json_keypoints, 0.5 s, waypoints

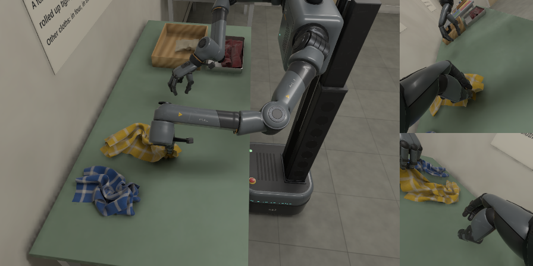R 550 130 126, 9 18 -98, 93 33 14, 34, tips 17 22 123, 26 72 125, 6 72 125, -13 40 67. L 555 440 100, 1 0 -100, -15 99 0, 0, tips 16 -37 125, 24 -52 125, 6 -51 126, -13 -42 57. Base. Camera 391 1151 963, 5 -68 -73, -100 -8 1
{"right": {"points": [539.3, 107.6, 243.1, 524.5, 120.7, 121.7, 574.7, 138.6, 129.5], "thumb": [16.6, 21.7, 123.4], "index": [25.8, 72.2, 125.1], "middle": [5.6, 72.0, 124.6], "ring": [-13.1, 40.2, 66.7]}, "left": {"points": [552.9, 439.8, 220.2, 553.1, 449.8, 100.2, 556.2, 430.1, 100.2], "thumb": [16.2, -36.7, 124.6], "index": [23.9, -52.4, 125.0], "middle": [5.6, -50.7, 125.7], "ring": [-13.5, -42.2, 56.7]}, "base": [0.0, 0.0, 0.000]}

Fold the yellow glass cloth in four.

{"right": {"points": [539.2, 107.7, 243.0, 524.2, 120.6, 121.6, 575.0, 138.8, 129.5], "thumb": [16.6, 21.1, 123.8], "index": [25.7, 72.4, 125.1], "middle": [5.6, 72.0, 124.9], "ring": [-13.1, 40.2, 66.8]}, "left": {"points": [541.9, 464.2, 243.0, 540.6, 474.2, 123.0, 545.6, 454.8, 123.0], "thumb": [18.4, -56.9, 117.7], "index": [23.0, -43.2, 121.3], "middle": [5.6, -40.4, 120.5], "ring": [-13.4, -42.4, 56.3]}}
